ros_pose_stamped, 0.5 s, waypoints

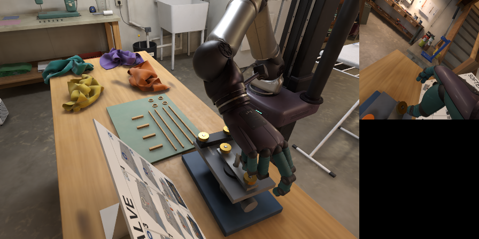R 526 425 166, -2 26 -97, -4 97 26, 64, tips 16 5 125, 23 83 125, 6 86 125, -10 40 66, -22 39 60. Base. Camera 793 585 492, -38 -71 -59, -89 46 1
pose: {position: {x: 0.5265, y: 0.4246, z: 0.1661}, orientation: {x: 0.023, y: -0.991, z: -0.129, w: 0.009}}
gripper: {position: 0.0639}
thumb: {thumb_x: 0.0156, thumb_y: 0.0052, thumb_z: 0.1253}
index: {index_x: 0.0234, index_y: 0.0827, index_z: 0.1255}
middle: {middle_x: 0.0063, middle_y: 0.0856, middle_z: 0.1251}
ring: {ring_x: -0.0100, ring_y: 0.0400, ring_z: 0.0658}
little: {little_x: -0.0217, little_y: 0.0394, little_z: 0.0598}
base: {forward: 0.0000, left: 0.0000, turn_left: 0.000}

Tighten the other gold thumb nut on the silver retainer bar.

pose: {position: {x: 0.5216, y: 0.4079, z: 0.1646}, orientation: {x: -0.078, y: -0.994, z: -0.080, w: 0.004}}
gripper: {position: 0.0352}
thumb: {thumb_x: 0.0149, thumb_y: 0.0220, thumb_z: 0.1243}
index: {index_x: 0.0235, index_y: 0.0705, index_z: 0.1254}
middle: {middle_x: 0.0063, middle_y: 0.0703, middle_z: 0.1252}
ring: {ring_x: -0.0100, ring_y: 0.0403, ring_z: 0.0655}
little: {little_x: -0.0215, little_y: 0.0395, little_z: 0.0598}
base: {forward: 0.0000, left: -0.0001, turn_left: 0.000}
